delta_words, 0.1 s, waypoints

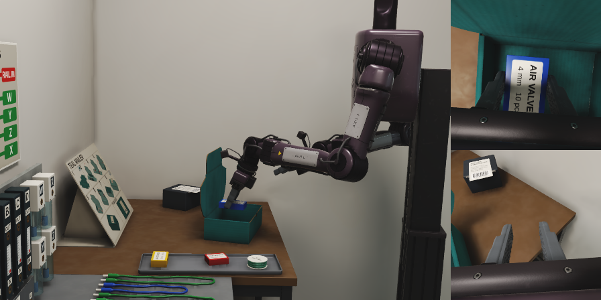R 220 410 2061, -65 50 57, 65 0 76, 34. L 30 474 1817, -38 92 10, 25 0 97, 51. Base. Camera 589, 0 16 99, 100 -3 0

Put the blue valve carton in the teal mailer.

R right 0 ccw 1 L down 34 near 3 close 3 B500500499
